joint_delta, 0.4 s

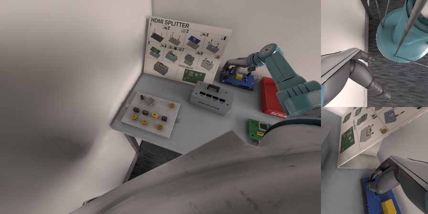R joints 21 54 6 50 80 -63 -46, 442 -609 899, 0 15 -99, 100 9 1, 8, tips 15 30 124, 16 63 125, 6 44 64. L joints -34 10 -6 80 9 -49 3, -22 257 596, -71 0 -70, -70 3 71, 96, tips 15 12 123, 21 -106 124, 4 -106 125. Torso joints 387. Base. Head -26 57. Camera 106 -30 1430, 49 -23 -84, -43 -90 0

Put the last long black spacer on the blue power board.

R495505503512501496510503t500498500i499502500m500499508 B500500500 E501500
